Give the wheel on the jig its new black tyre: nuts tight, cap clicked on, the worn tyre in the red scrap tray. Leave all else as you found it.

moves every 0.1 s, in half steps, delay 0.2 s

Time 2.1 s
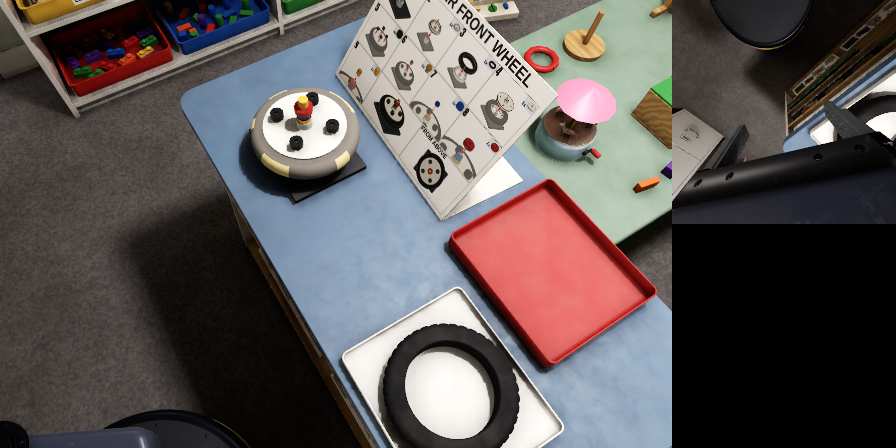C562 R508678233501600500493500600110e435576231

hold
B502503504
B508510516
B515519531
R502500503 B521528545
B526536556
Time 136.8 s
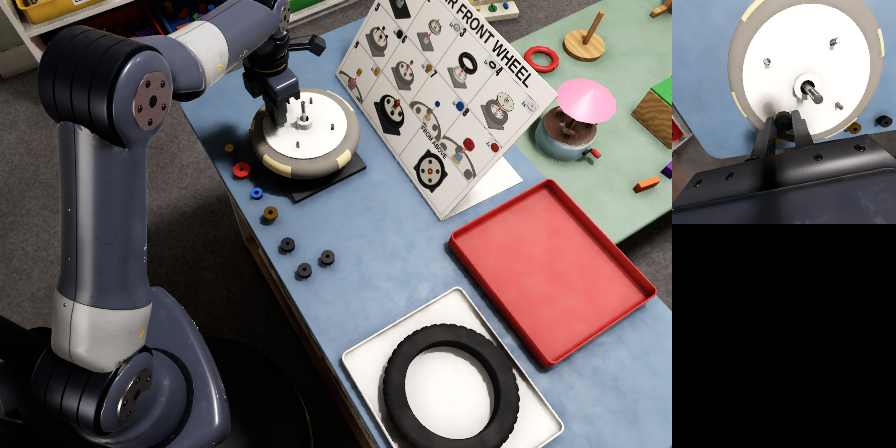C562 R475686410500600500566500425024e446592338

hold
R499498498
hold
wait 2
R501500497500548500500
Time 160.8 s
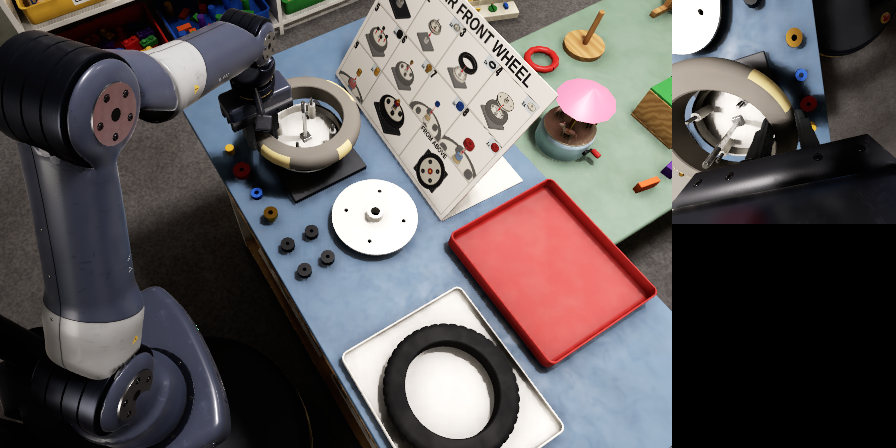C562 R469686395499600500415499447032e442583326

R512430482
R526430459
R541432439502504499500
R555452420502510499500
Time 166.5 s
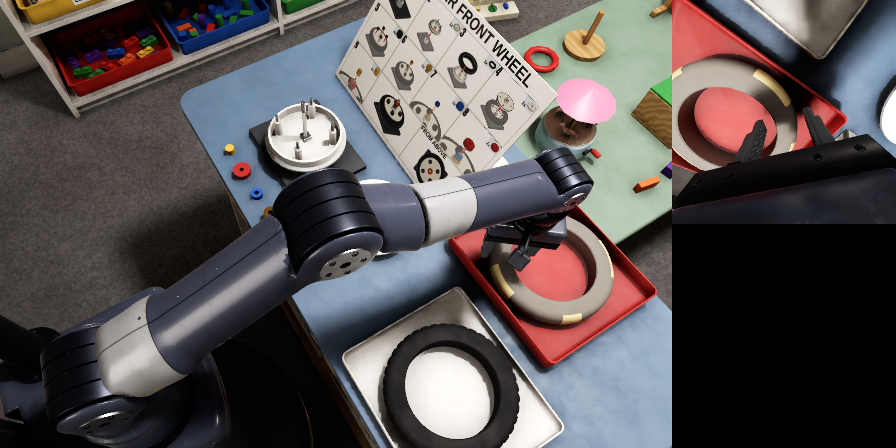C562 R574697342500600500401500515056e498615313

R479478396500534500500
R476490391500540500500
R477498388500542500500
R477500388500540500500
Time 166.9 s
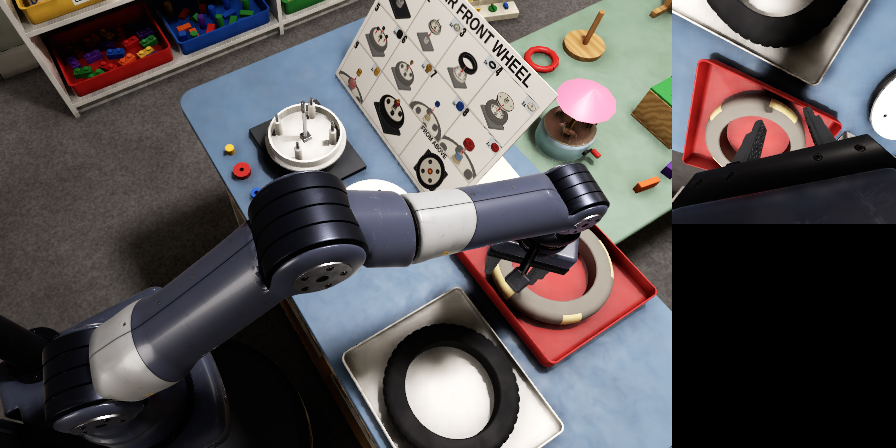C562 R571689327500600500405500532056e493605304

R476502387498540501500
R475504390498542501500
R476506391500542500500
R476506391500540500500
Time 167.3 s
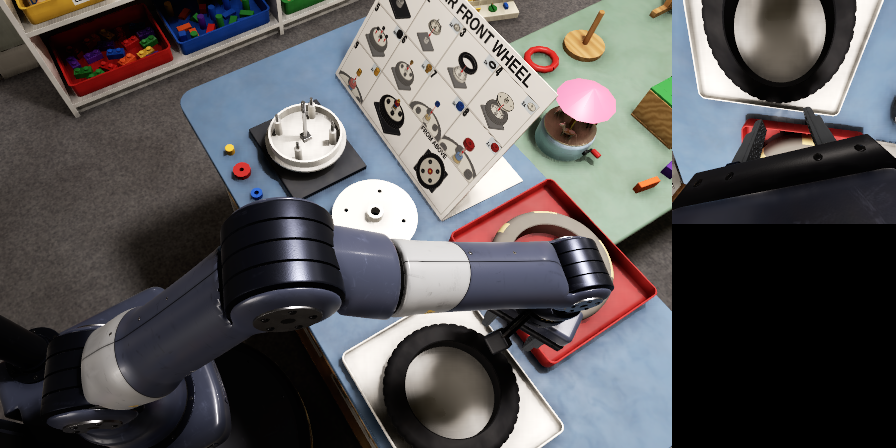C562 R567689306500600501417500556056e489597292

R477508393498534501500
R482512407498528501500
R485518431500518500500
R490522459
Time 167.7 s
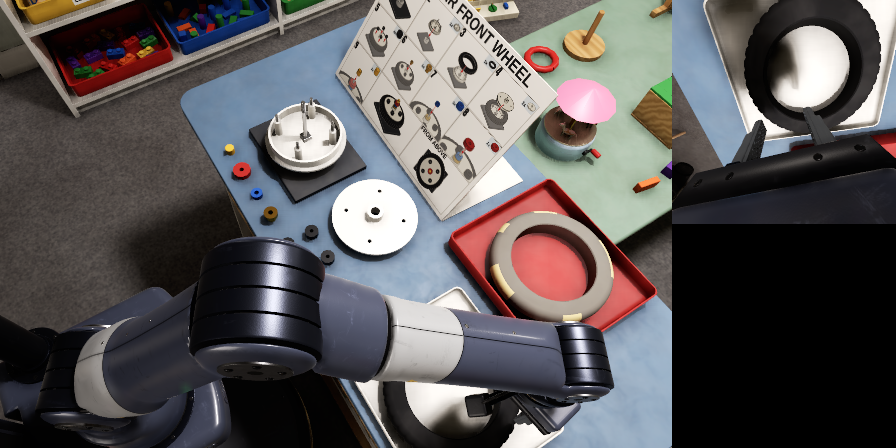C562 R561691279500600500440500580056e486594282

R495520482
R498514494
R499506498
hold
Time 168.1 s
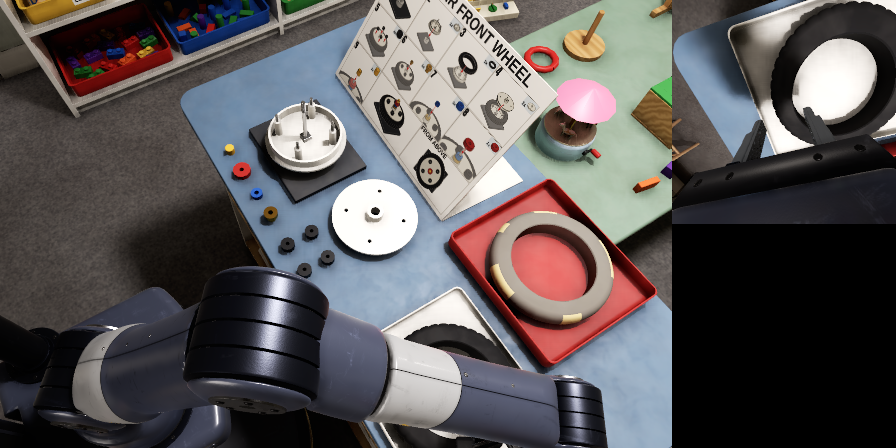C562 R559695269500600501447499584056e486595277

hold
R494508499
R492516498
R491524497500502500500
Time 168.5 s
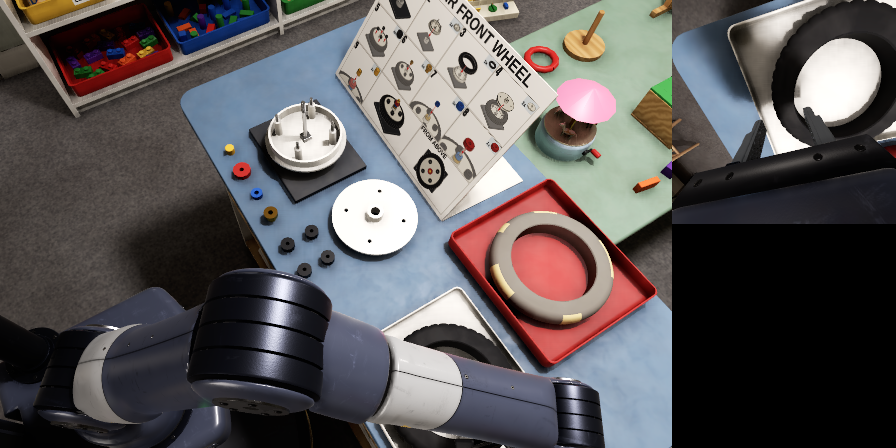C562 R559696268500600501446500584056e486595277

R493526497
R494524499
R497516499
hold
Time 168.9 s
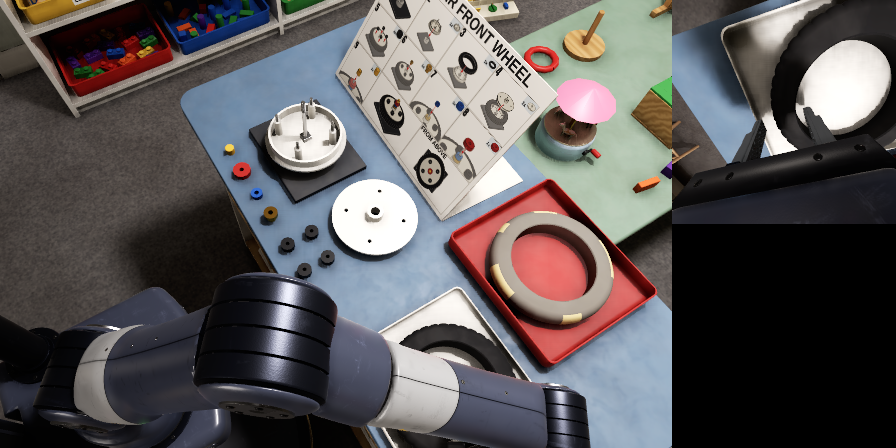C562 R558701268500600500447500585056e487596277

R500500500
R498498501500500500460
R498500501500500500460
R497500499500500500460
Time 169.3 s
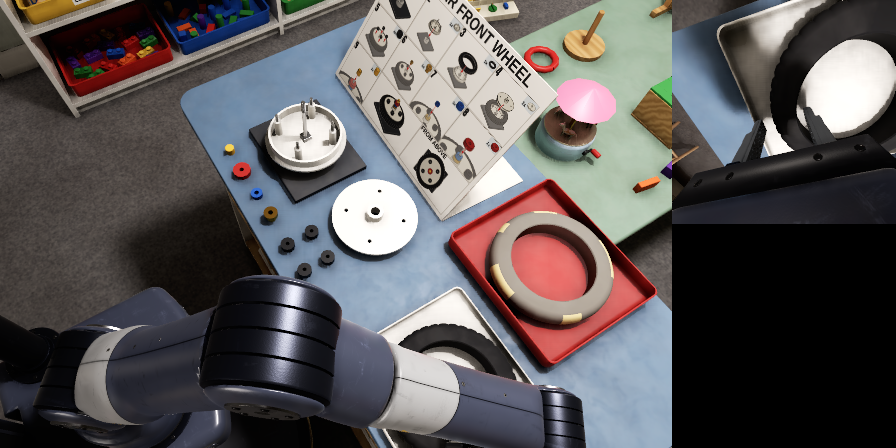C562 R558703268500600500447500585056e488597276

R497498499500500500460
R500498500500500500462
R500498500
hold
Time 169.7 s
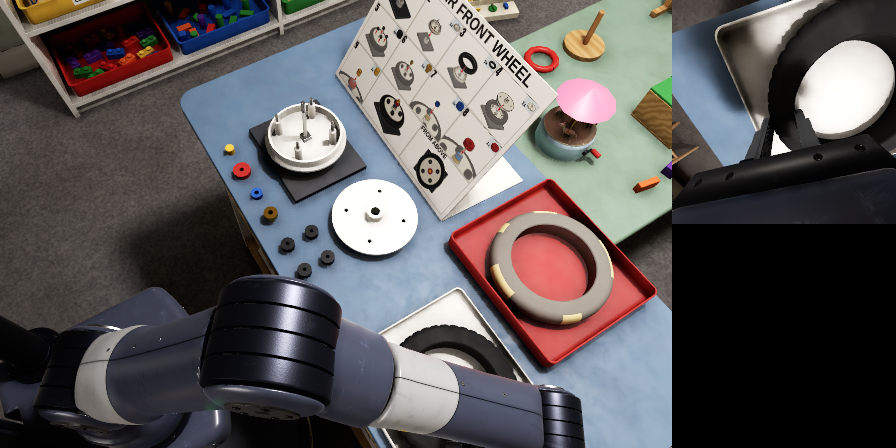C562 R558704268500600500447500585032e488597276

hold
R497484499
R498468501
R498442504500500500500
R496422508
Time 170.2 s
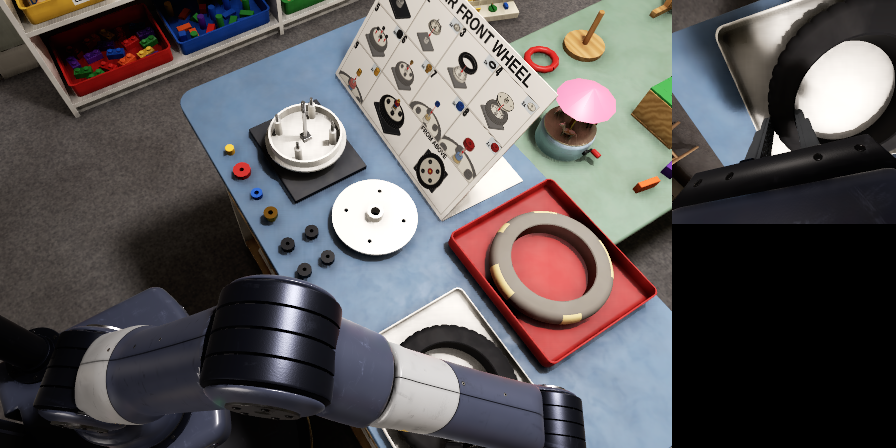C562 R558703268500600500447500585032e488596277

R487406523
R477408544
R466422568
R457438584
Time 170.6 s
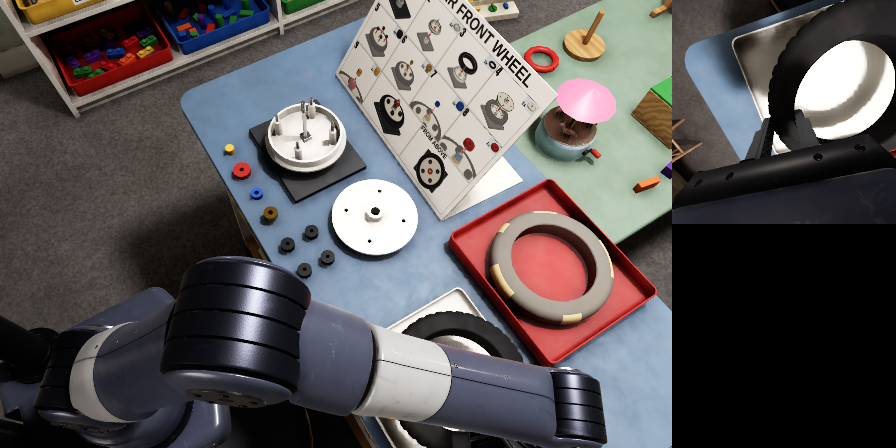C562 R557687270500600500447500585032e481590278

R452456594
R449464601
R450474598
R450478598
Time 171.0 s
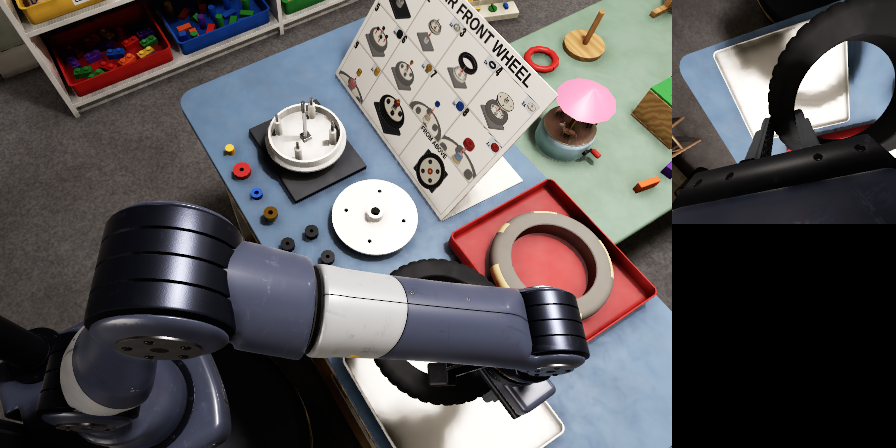C562 R550674285500600499447501585032e470583286

R447480602
R449482604
R450484602
R449486601
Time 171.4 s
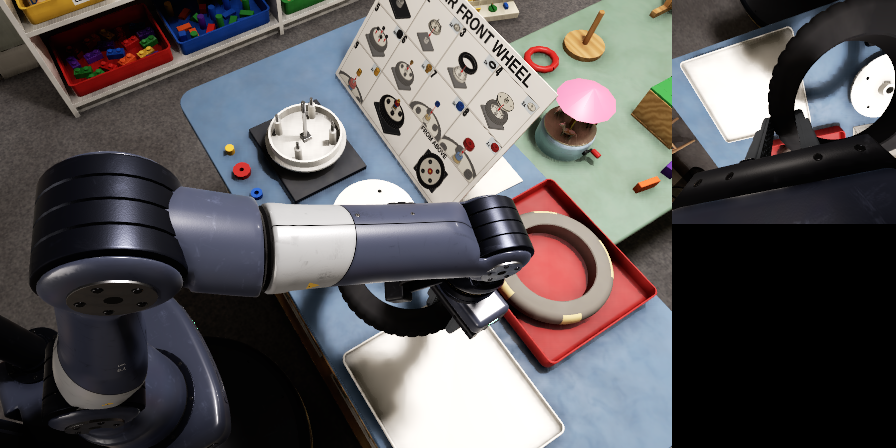C562 R538669309501600499447501585032e460579292

R449488601
R449490601
R451490600
R450490602
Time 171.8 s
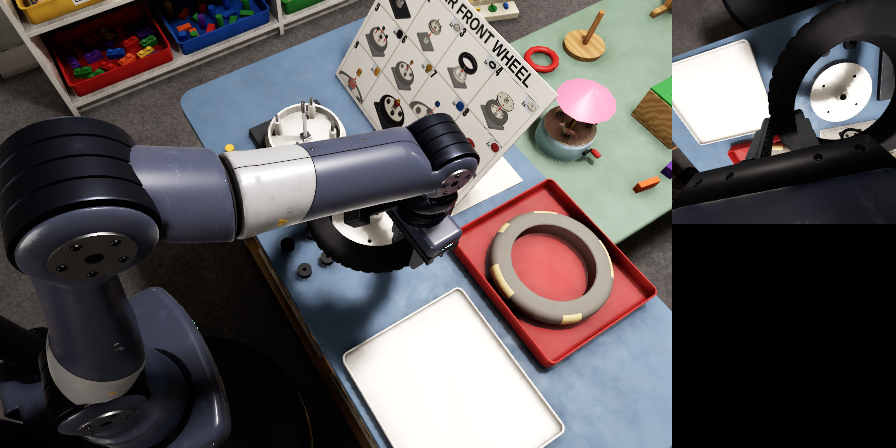C562 R528666329501600499447501585032e454577298

R449490604501500502500
R450492602
R450494602
R450494602
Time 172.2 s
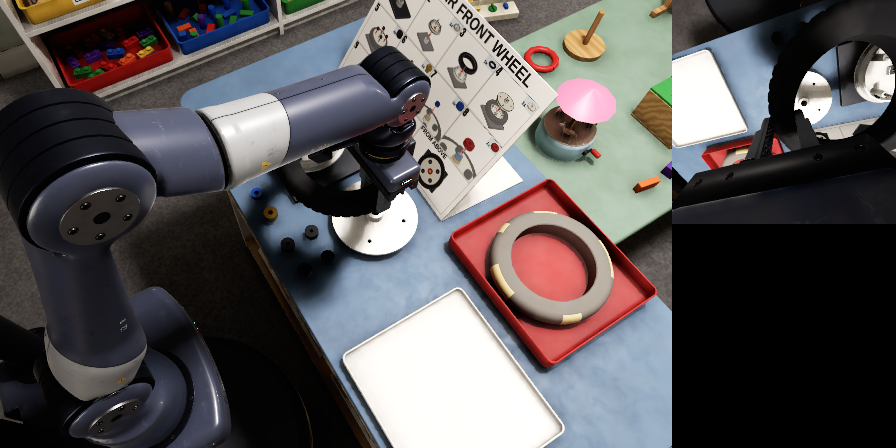C562 R516664354500600499447501585032e452578305

R451496600
R454500593
R464508572
R477516549
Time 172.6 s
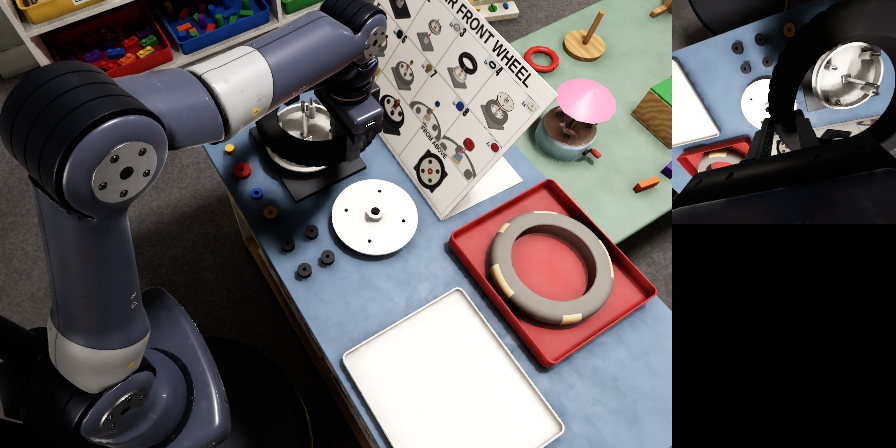C562 R506663374500600499447501585032e452581315

R489532524
R496550505
R498560497
R501562497
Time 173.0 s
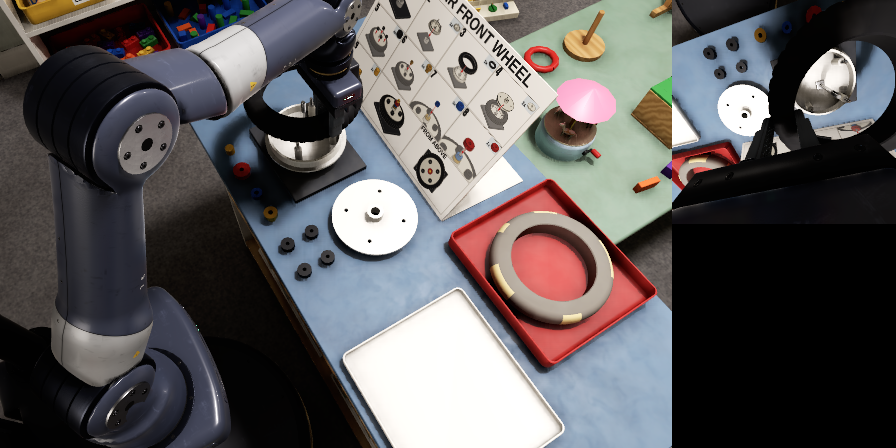C562 R499668388500600500447500585032e452584322

R501554497
R501548497
R499534498
R499524498
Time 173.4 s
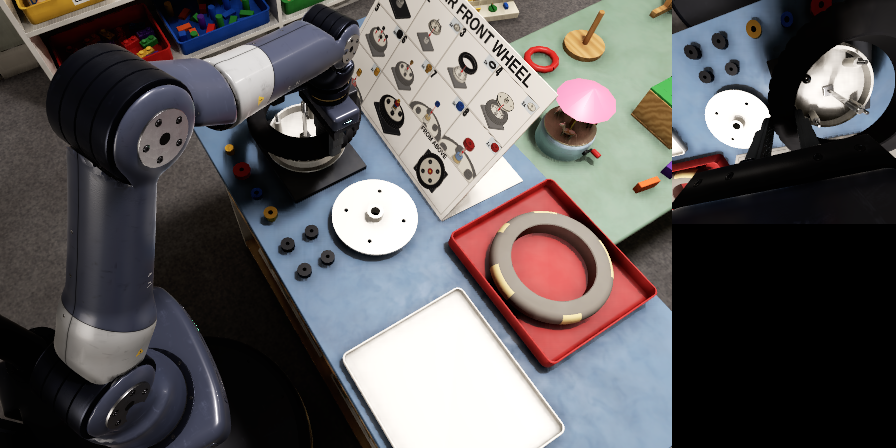C562 R499681388500600500447500585032e455587325

R499510498
hold
hold
hold
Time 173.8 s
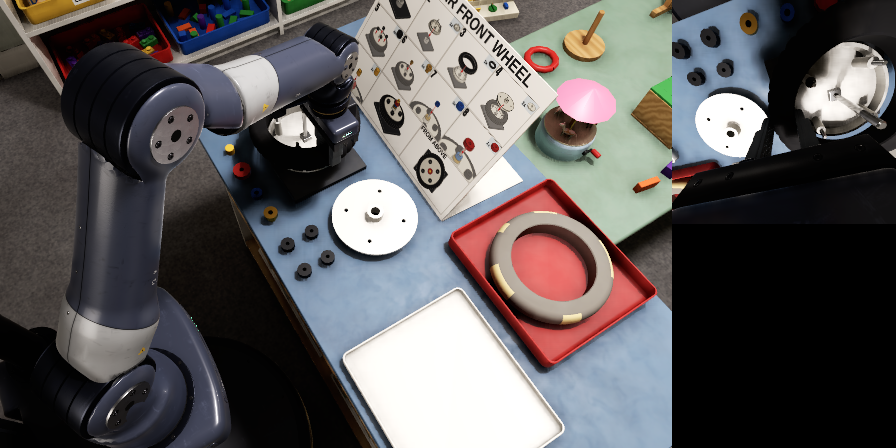C562 R499687388500600500447500585032e456588327

hold
R499498496
hold
hold
R501496497
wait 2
R499500498
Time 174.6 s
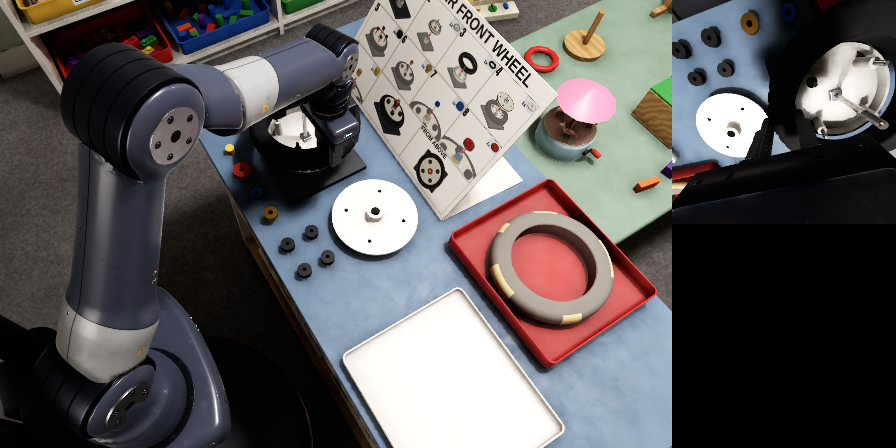C562 R499687388500600500447500585032e456588327

R499504498
R498506497
R498508497
R499508498
R500508500
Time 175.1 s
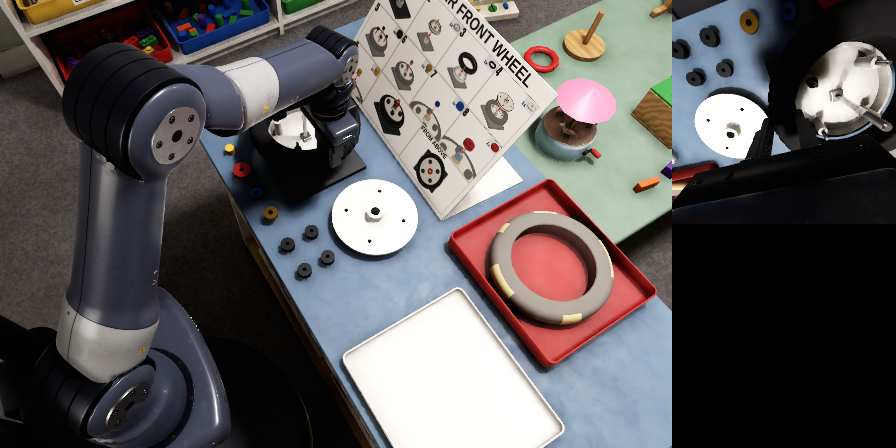C562 R499688388500600500447500585032e456588327

R499506498
R499508498
R499508498
R501508497
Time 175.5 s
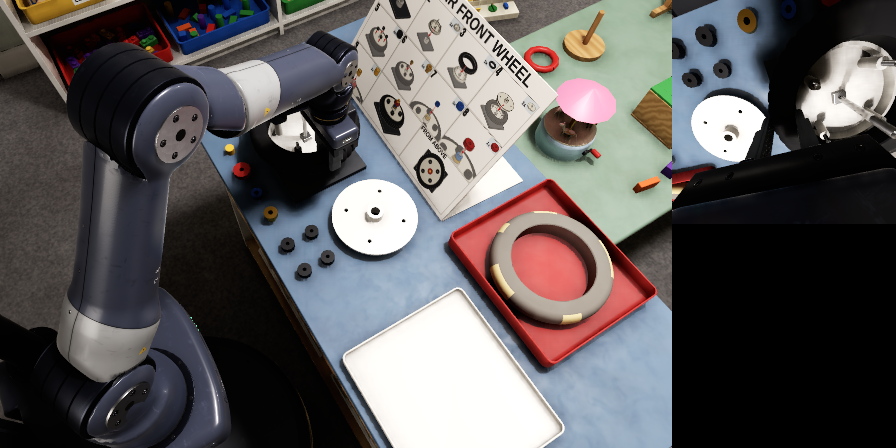C562 R499691388500600500447500585032e457589328

R501506497
R499506498
R499504498
hold
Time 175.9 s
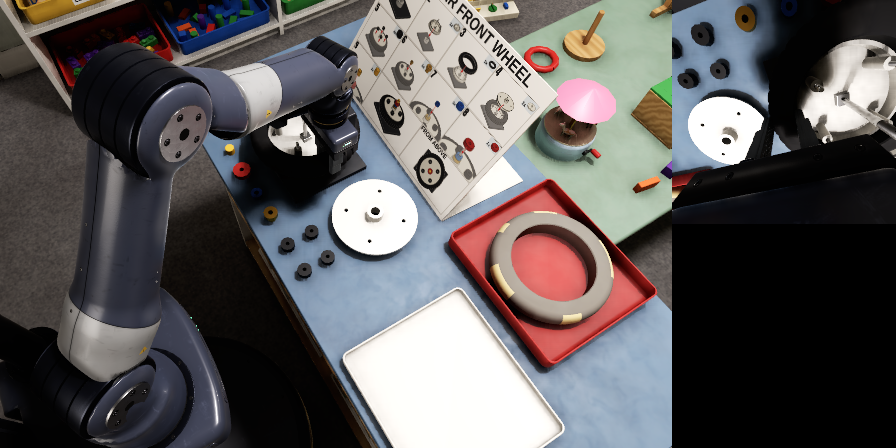C562 R499693388500600500447500585032e457590329

hold
hold
R501500497497500499518
hold
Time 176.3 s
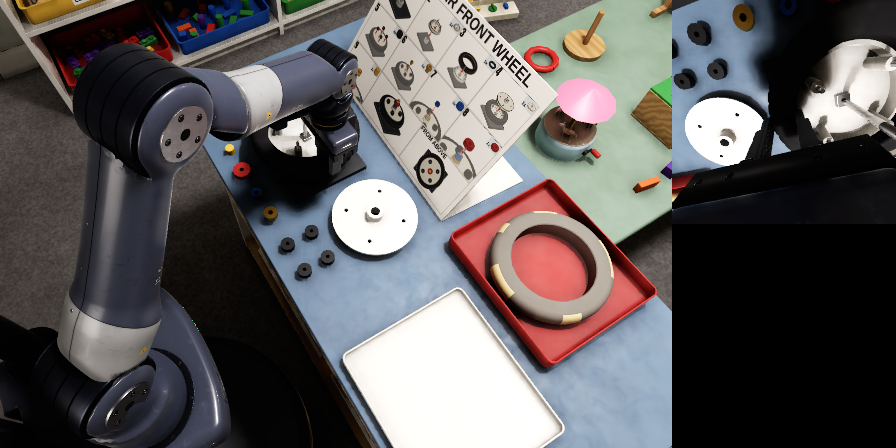C562 R499694388500600501447499585032e457590329

hold
hold
R499492498
R499482498
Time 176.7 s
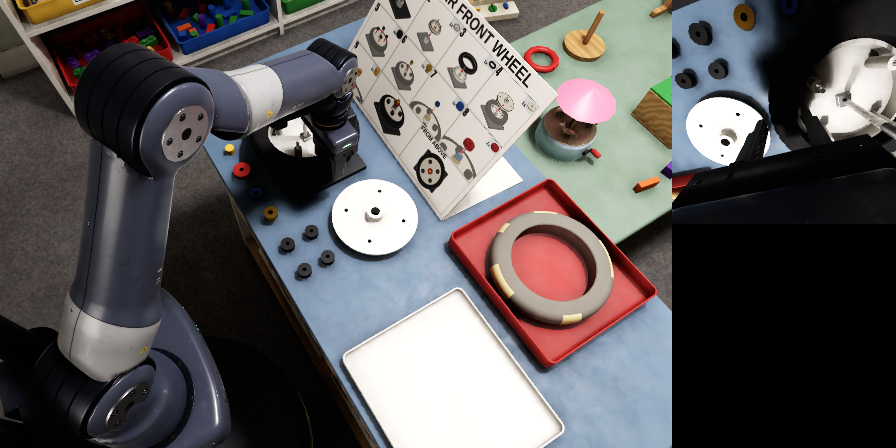C562 R499694388500600500447500585050e457590329

R501468497
R502456496
R512460485502500499497
R528478467
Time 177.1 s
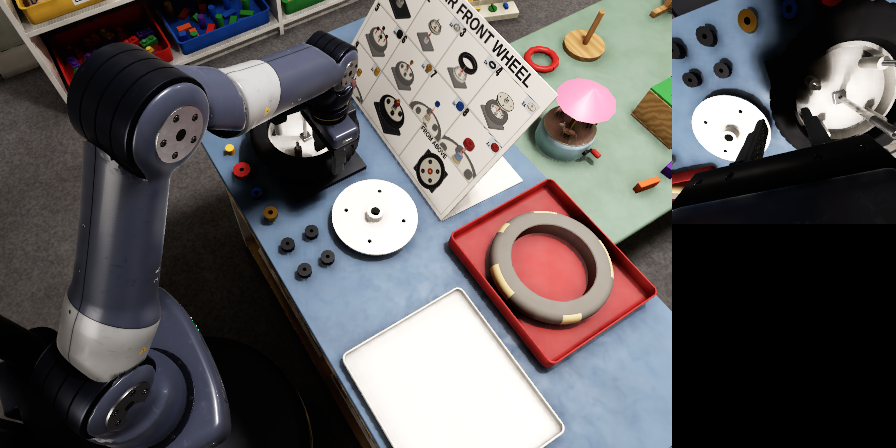C562 R499689388500600500447500585050e457589328

R545498449
R561516436500502500500
R566528430
R563532432500502500500
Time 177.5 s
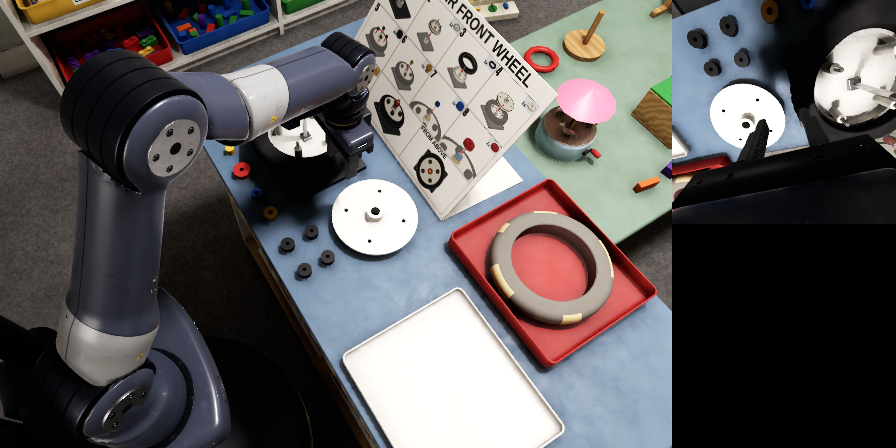C562 R505686382500600500447500585047e457587323

R548532446500502500500
R532532465500502500500
R516526480
R506518491
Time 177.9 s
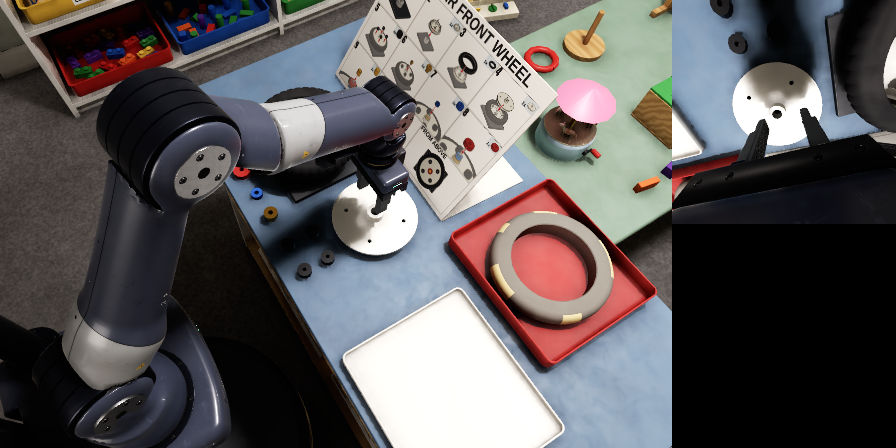C562 R518692368500600500449500586047e465588320

R501508497
hold
hold
R499506498
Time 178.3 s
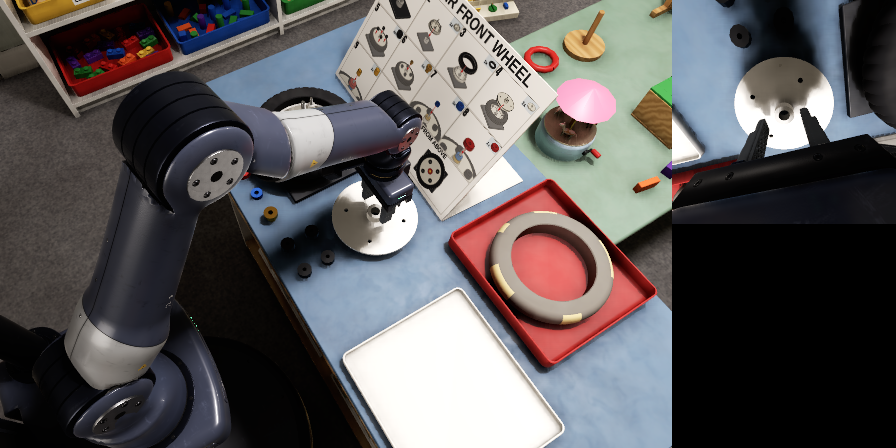C562 R520697366500600500449500586047e467590320

R499514498
R501522497
R501524497
R499520498
R499514498
